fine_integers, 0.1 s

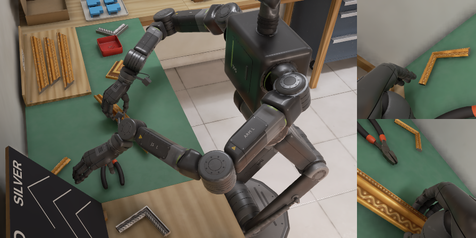R 480 -194 37, 0 0 -100, 94 35 0, 40, tips 14 19 124, 21 74 125, 4 74 125, -13 73 122, -28 70 109. L 619 95 62, 19 0 -98, -98 1 -19, 96, tips 15 12 123, 20 -104 125, 4 -106 125, -12 -107 122, -28 -104 102. Base. Camera 619 994 1109, -22 -69 -69, -95 31 0
48012,-19399,3703,17925,25780,10,3968,1437,1887,12431,2054,7350,12532,385,7360,12530,-1316,7295,12200,-2781,7043,10945,61886,9508,6215,-21147,21288,-2029,9600,1520,1220,12292,2048,-10401,12477,389,-10613,12538,-1242,-10653,12189,-2783,-10391,10247,0,0,0

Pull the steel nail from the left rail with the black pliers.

48338,-20705,7981,17912,25056,150,2469,1490,5793,11035,2018,5108,11926,403,6131,12201,-1188,6593,12025,-2775,7027,10944,61870,9530,6230,-21142,21280,-2025,9600,1532,1240,12280,2057,-10600,12451,392,-10549,12519,-1240,-10668,12184,-2796,-10501,10218,-4,6,0
